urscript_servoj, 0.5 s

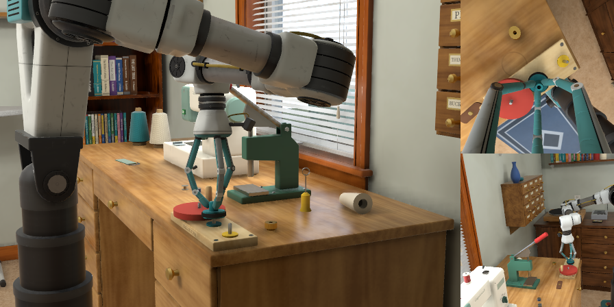R joints 76 17 -94 125 77 -98 -91, 368 45 68, -6 -12 -99, -94 -33 9, 14, tips 0 -10 198, 14 8 199, -11 7 199. Torso joints 344. Base. Camera -235 -1136 395, 47 87 -16, 88 -48 -1
servoj([1.3207, 0.2956, -1.6378, 2.1739, 1.3396, -1.7066, -1.5955])
rq_move(235)
set_thumb([0.000, -0.010, 0.198])
set_index([0.014, 0.008, 0.199])
set_middle([-0.011, 0.007, 0.199])
set_torso([0.344])
set_base([0.000, 0.000, 0.0000])

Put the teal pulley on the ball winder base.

servoj([1.3029, 0.2951, -1.6596, 2.1590, 1.3085, -1.6911, -1.6056])
rq_move(255)
set_thumb([0.001, 0.003, 0.193])
set_index([-0.017, -0.008, 0.184])
set_middle([0.010, 0.001, 0.190])
set_base([0.000, 0.000, -0.0001])
